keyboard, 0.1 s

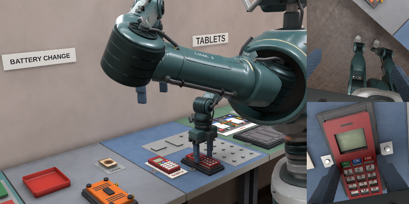R 171 540 1172, 0 100 0, 80 0 60, 58. L -8 190 809, 1 100 0, 45 0 89, 110. Base. Camera 1401, -1 26 97, 100 4 0

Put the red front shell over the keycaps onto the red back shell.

R> f2 x4
